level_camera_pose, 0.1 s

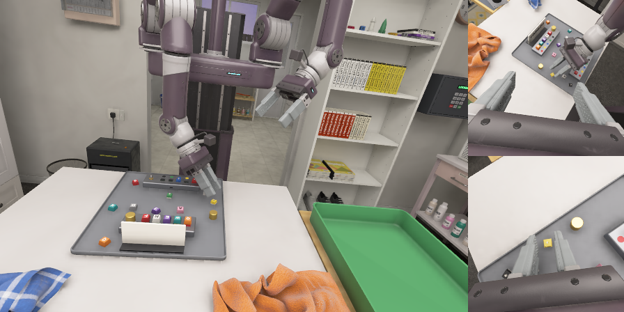R -14 381 629, 59 78 -23, -37 0 -93, 28. L 120 147 647, -59 73 -34, -49 1 87, 94. Base. Camera 433, 5 39 92, 99 -13 0
R496595407559578477463500407028 L530537412441573466451501587094 B500500500

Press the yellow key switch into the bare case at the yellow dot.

R497596406558578476462500408028
